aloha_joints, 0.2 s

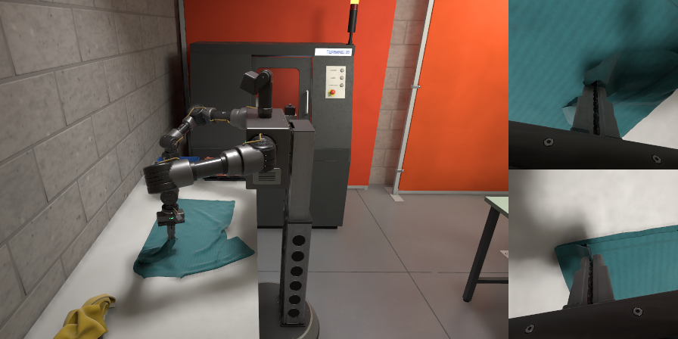R joints 90 32 -121 86 -61 7 55, 534 -296 64, -8 1 -100, -100 1 8, 2. L joints 88 28 -113 112 -67 -13 104, 460 198 82, 5 0 -100, 93 37 5, 3. Torso joints 797. Base. Camera 120 1465 934, -2 -92 -39, -100 1 1
[1.540, 0.483, -1.981, 1.952, -1.178, -0.234, 1.819, 0.03, 1.576, 0.551, -2.116, 1.501, -1.071, 0.114, 0.965, 0.02, 0.797, 0.000, 0.000, 0.000]

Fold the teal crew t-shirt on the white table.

[1.540, 0.484, -1.981, 1.954, -1.179, -0.234, 1.820, 0.05, 1.577, 0.552, -2.116, 1.503, -1.071, 0.112, 0.967, 0.00, 0.797, 0.000, 0.000, 0.000]
